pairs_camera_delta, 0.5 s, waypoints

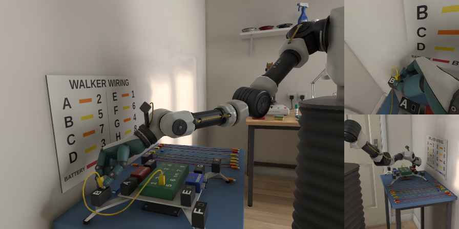R -163 165 492, -15 81 -57, -98 -4 21, 0, tips 24 39 123, 16 58 126, 7 45 62, -10 43 56, -22 42 51. Base. Camera 324, -4 -99 -16

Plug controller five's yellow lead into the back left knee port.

position x=+6 y=+15 z=-1 rotation rx=+0.6 ry=-0.6 rz=-1.4 thumb thumb_x=-4 thumb_y=+28 thumb_z=-14 index index_x=+7 index_y=-35 index_z=-18 middle middle_x=+0 middle_y=+0 middle_z=+0 ring ring_x=+0 ring_y=+0 ring_z=+0 little little_x=+1 little_y=-1 little_z=+0 | base forward=+0 left=+0 turn_left=+0.0
